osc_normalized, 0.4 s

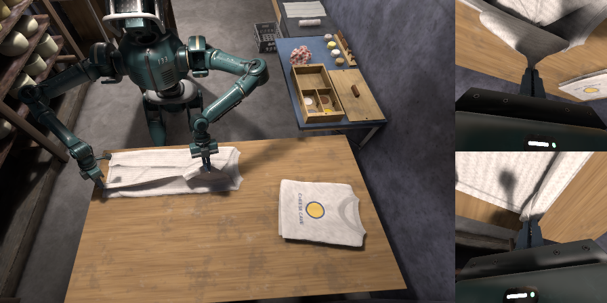R 512 -296 72, 32 0 -95, 67 71 22, 4. L 523 217 184, 48 5 -88, -19 98 -4, 2. Base. Camera 987 292 1060, -52 2 -85, 7 100 -3

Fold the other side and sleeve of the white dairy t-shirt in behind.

[0.000, 0.000, 0.000, 0.000, 0.000, 0.000, 0.88, 0.000, 0.000, 0.000, 0.000, 0.000, 0.000, 1.00, -0.008, 0.001, 0.000]
